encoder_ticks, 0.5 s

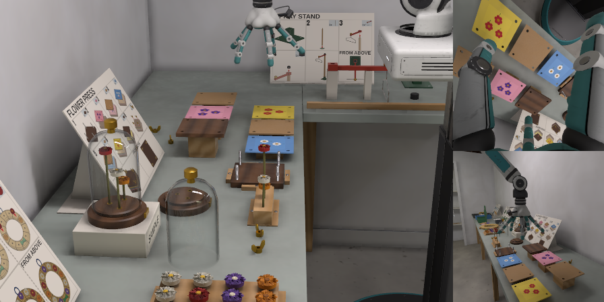R joints 24 24 113 0 43 -96, 498 -198 266, -1 0 -100, 32 95 0, 158, tips 0 -90 147, 113 -37 129, 53 73 147, -53 73 147, -113 -37 129. Torso joints 864. Base. Camera 409 1856 730, 9 -93 -35, -100 -9 -1
2325,2319,3339,2046,2539,961,158,0,-90,147,113,-37,129,53,73,147,-53,73,147,-113,-37,129,864,0,0,2048

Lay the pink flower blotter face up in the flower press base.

2286,2538,3113,2052,2538,1401,158,0,-90,147,113,-37,129,53,73,147,-53,73,147,-113,-37,129,864,0,0,2048
